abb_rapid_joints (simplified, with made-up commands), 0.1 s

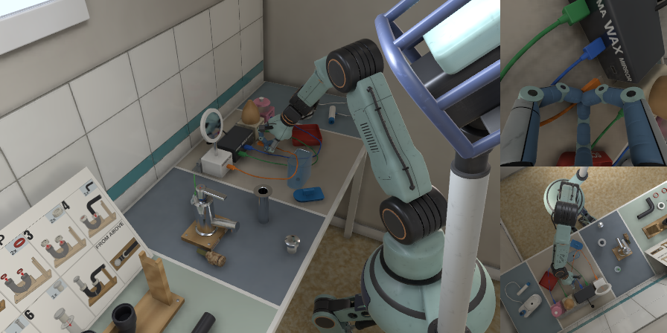R joints 55 25 106 67 31 -31, 392 -430 30, 53 -15 -84, 15 -95 26, 1, tips 0 -10 133, 5 3 130, -9 5 133. Torso joints 147. Base. Camera 198 724 855, 17 -77 -62, -98 -19 -3
MoveAbsJ [54.8,25.4,105.6,67.1,31.1,-31.5], v10, fine, tool0;
g_MoveTo 0.9;
Set_thumb [0.0,-9.7,132.7];
Set_index [4.7,2.9,129.7];
Set_middle [-8.7,5.0,132.9];
Set_torso [147.2];
Set_base [0.0,0.0,0.0];

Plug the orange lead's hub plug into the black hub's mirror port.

MoveAbsJ [54.8,25.4,105.5,67.1,31.1,-31.4], v10, fine, tool0;
g_MoveTo 0.0;
Set_thumb [0.0,-1.8,127.1];
Set_index [-2.2,-1.2,125.2];
Set_middle [1.3,-1.4,124.8];
Set_base [0.2,-0.1,0.0];
